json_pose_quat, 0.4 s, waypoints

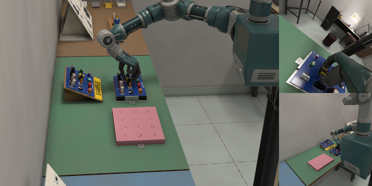R 494 -349 51, 0 0 -100, -100 -6 0, 19, tips 15 30 124, 23 63 125, 6 63 124, -10 43 56, -22 42 51. Base. Camera 575 1558 954, -6 -89 -46, -100 6 3
{"arm": {"position": [0.494, -0.349, 0.051], "rotation": [0.002, 0.729, -0.685, 0.001], "gripper": 0.019, "thumb": [0.015, 0.030, 0.124], "index": [0.023, 0.063, 0.125], "middle": [0.006, 0.063, 0.124], "ring": [-0.010, 0.043, 0.056], "little": [-0.022, 0.042, 0.051]}, "base": [0.000, 0.000, 0.000]}

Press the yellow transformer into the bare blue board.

{"arm": {"position": [0.493, -0.350, 0.045], "gripper": 0.004, "thumb": [0.017, 0.049, 0.117], "index": [0.022, 0.054, 0.122], "middle": [0.006, 0.055, 0.121]}}
